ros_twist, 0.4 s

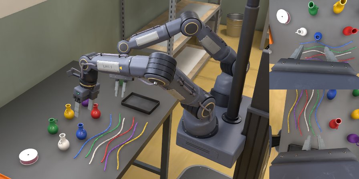R 444 231 108, -14 40 -90, 94 33 0, 21. L 439 477 158, 12 15 -98, 5 -99 -15, 72. Camera -390 1272 956, 50 -69 -52, -81 -58 0

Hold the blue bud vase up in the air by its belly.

right_twist: {linear: {x: 0.002, y: 0.001, z: -0.001}, angular: {x: 0.00, y: 0.00, z: 0.00}}
right_gripper: {position: 0.021}
left_twist: {linear: {x: 0.090, y: -0.001, z: -0.100}, angular: {x: -0.24, y: 0.61, z: -0.29}}
left_gripper: {position: 0.072}
